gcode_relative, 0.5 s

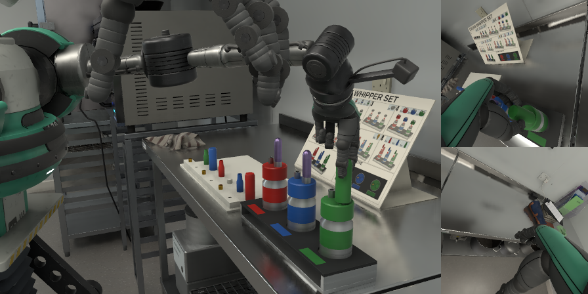R 339 -404 397, -1 0 -100, 98 -19 -1, 96, tips 15 -12 123, 21 106 124, 4 106 125, -13 107 122, -28 104 102. L 595 -11 208, 0 0 -100, -45 -89 0, 23, tips 15 -27 125, 24 -66 126, 6 -65 125, -10 -41 66, -22 -39 59. Base. Camera 351 -692 426, 5 97 -25, 100 -6 -3

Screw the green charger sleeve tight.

T2 G91 G1 X-0.2 Y0.1 Z-5.7 A-0.3 B0.0 C-46.8 S4.6
T2 M100 (thumb) 1.4 -22.0 -7.2
T2 M100 (index) -2.2 12.6 -4.1
T2 M100 (middle) -0.5 8.4 -3.4
T2 M100 (ring) 0.1 0.1 -4.4
T2 M100 (little) 1.1 -0.6 -4.2
